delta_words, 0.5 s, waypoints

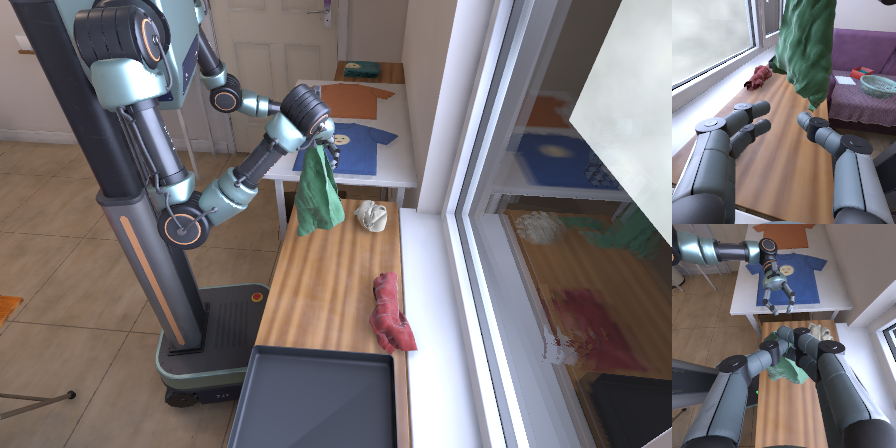R -39 455 837, 6 64 76, 100 0 -8, 0, tips 0 -1 144, 12 1 146, -12 3 147. L -32 669 1046, 12 27 -95, -99 1 -13, 29, tips 0 24 145, 12 -23 147, -12 -22 147. Base. Camera 846, 1 66 75, 100 -1 0

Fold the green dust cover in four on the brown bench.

R right 0t500525482i500477486m500476485 L right 7 down 8 near 19 tipnear 6 ccw 3 open 1t500501500i500500500m500499500 B500500500
